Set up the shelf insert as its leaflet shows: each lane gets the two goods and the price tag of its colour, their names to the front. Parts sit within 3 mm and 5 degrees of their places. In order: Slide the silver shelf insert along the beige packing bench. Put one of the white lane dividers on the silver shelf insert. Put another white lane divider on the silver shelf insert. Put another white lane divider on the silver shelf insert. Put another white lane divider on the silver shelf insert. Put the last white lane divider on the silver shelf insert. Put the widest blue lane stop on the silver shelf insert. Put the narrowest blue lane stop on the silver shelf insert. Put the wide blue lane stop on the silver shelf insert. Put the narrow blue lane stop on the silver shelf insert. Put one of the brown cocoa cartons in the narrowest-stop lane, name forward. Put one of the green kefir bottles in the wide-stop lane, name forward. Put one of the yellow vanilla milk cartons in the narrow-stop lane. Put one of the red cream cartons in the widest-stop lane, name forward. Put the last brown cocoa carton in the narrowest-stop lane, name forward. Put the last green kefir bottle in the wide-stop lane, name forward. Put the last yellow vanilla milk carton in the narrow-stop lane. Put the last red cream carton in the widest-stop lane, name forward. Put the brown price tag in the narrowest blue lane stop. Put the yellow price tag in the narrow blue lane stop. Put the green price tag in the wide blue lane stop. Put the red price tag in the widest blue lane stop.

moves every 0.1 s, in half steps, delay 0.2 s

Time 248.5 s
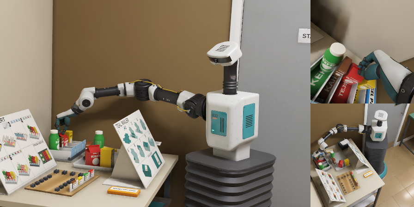C508 R383625800487599506403486519000t515539625i523553625m507554626r490543556l478542551e490564809

Rt500501500i500499500m500499500
Rt500498500i500502500m500502500
Rt500496500i500504500m500504500
R507496500t500493499i500508500m500508499r500499502l500499501
Ri500507499r500498504l500499503
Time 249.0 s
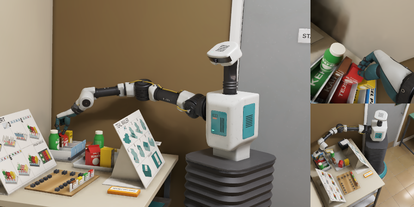C508 R383625800487599506403486519003t515537625i524555626m507555626r490543556l478542551e490564809

Rt500497500i500504500m500504500r500497505l500499504
Rr500499506l501498506
R509486499m500499500
R509468499i500499500r500501503l500500502
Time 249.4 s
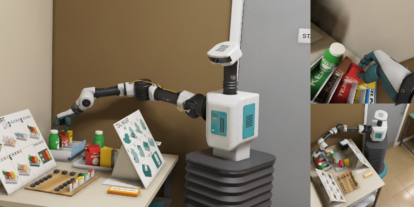C508 R383625800487599506403486519015t515531624i524562625m507562626r490540560l478541554e490564809

R509460499r500500502l500500502
R509474499r500500502
hold
Rr500499501
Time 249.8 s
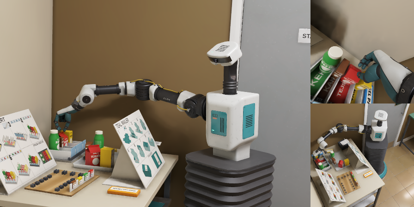C508 R383620800487599506403486519014t515532625i524561626m507561625r490541565l478540558e491564810

hold
hold
R507494500
R509494499
hold
